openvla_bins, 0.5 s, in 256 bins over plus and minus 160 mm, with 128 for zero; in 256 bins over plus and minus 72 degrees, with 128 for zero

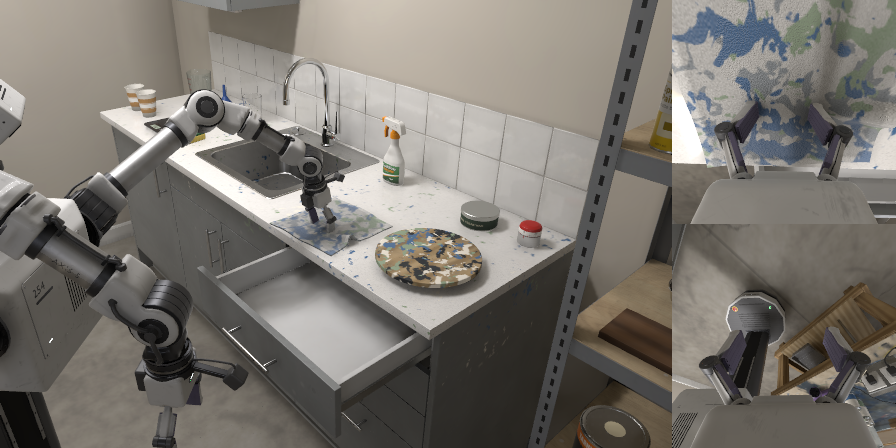R -227 306 831, 0 87 48, -9 48 -87, 96. L -39 3 1668, 15 80 58, 65 36 -67, 74. Camera 1727, -1 -88 -48

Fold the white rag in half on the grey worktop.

129 128 128 128 128 128 255 119 115 119 128 129 129 181
